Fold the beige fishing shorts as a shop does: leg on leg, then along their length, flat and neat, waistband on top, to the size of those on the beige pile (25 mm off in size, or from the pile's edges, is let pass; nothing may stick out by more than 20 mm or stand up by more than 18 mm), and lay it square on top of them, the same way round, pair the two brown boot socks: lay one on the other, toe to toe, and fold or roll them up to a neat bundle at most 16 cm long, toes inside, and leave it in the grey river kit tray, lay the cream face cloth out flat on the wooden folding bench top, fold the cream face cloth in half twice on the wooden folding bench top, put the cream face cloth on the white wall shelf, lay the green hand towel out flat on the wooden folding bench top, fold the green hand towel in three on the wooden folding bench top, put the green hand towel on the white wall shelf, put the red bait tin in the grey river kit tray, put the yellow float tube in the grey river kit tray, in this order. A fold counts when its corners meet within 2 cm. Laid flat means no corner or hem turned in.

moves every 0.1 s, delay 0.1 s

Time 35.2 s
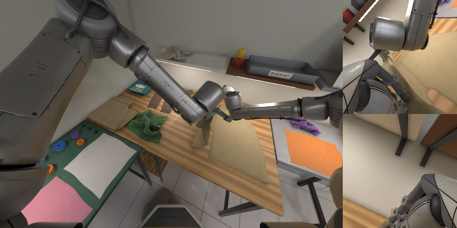C545 R584618412498586552542454578000t517539633i525550634m507550634r489551632e627550305 L543603346489599508438500421000t519450633i527437634m505440636r489443632e455508326 E500545

R497499501t506541478 L497499500t505461476 B499499500
R496499502t506541478 L495499501t505461476 B498498499
R495499502501500500500t506541478 L495499501t505461476 B498497499
R494499503t506541478 L494498502t505461476 B497496499
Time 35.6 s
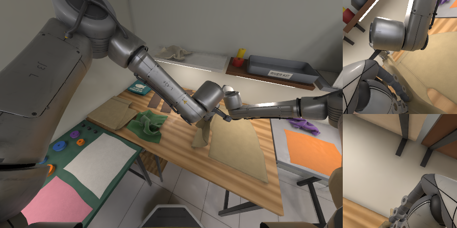C545 R583618413498586552542454578000t517539633i525550634m507550634r489551632e627551305 L543603346489599508438500421000t519450633i527437634m505440636r489443632e454508326 E500545

R492499505t506541478 L492499503t505461476 B496495498
R491499505t506541478e490501510 L491499504t505461476 B495495498
R489498506t506541478 L490499504t505461476 B495494498
R488498507500499499500t506541478 L488499505500499500500t505461476 B494493497
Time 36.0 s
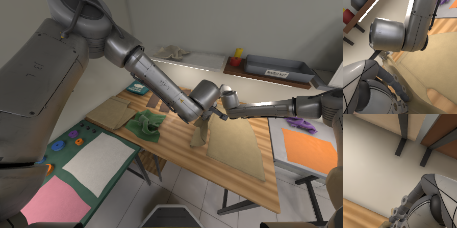C545 R580618414498585552542454578000t517539633i525550634m507550634r489551632e624551308 L540603348489599508438500421000t519450633i527437634m505440636r489443632e451508327 E500545

R487499508t506541478 L487499506t505461476 B494492496
R487500508501499500500t506541478 L487499507t505461476 B493491496
R485499509t506541478 L486499508t505461476 B492490497
R483499509500499500500t506541478 L485499507500499500500t505461476 B492490497
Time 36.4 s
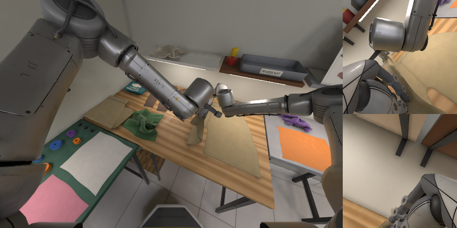C545 R575618418498585552541453578000t517539633i525550634m507550634r489551632e621552311 L536603351489599508439500421000t519450633i527437634m505440636r489443632e447508327 E500545

R483497510t506541478 L484498507t505461476e488499500 B492490496
R482498510t506541478 L483499509t505461476e487499500 B491489495
R482499511501499500500t506541478 L482499509500499500500t505461476e486501500 B490488495
R481498511t506541478e481504513 L482499509t505461476e485501500 B490488495
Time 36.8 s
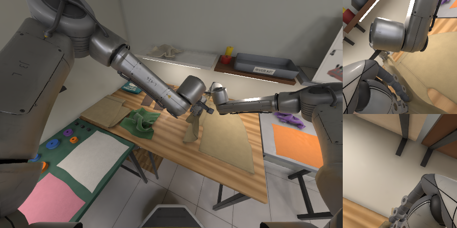C545 R568618423497586551541454579000t517539633i525550634m507550634r489551632e615553315 L530603355489599508440500420000t519450633i527437634m505440636r489443632e442508327 E500545

R480498511t506541478e479504514 L482499510t505461476 B490488495
R479498512500499499500t506541478e478504514 L481499511500499500500t505461476 B489487495
R478500512t506541478e479505511 L480499510t505461476 B489487495
R479498512501499500500t506541478e477506513 L480498510t505461476 B489487495
